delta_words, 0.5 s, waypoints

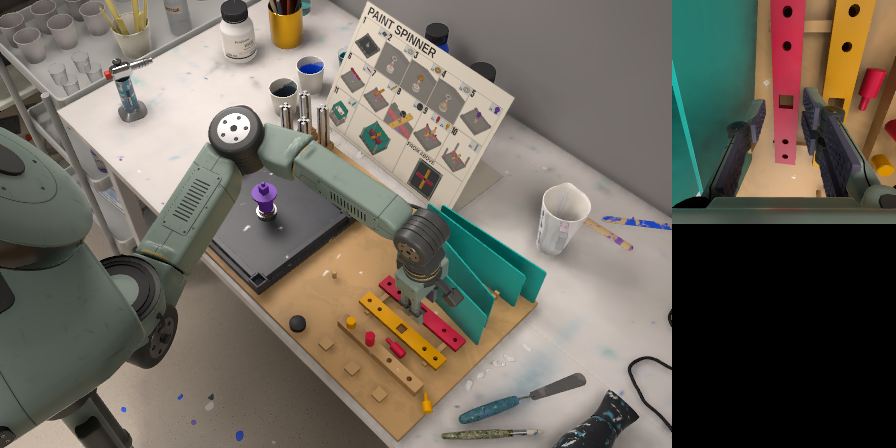R 154 1133 674, 10 99 10, -72 14 -68, 38. Camera 1195, -1 80 61, 100 1 0

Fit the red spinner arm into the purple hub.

R down 20 tipaway 0
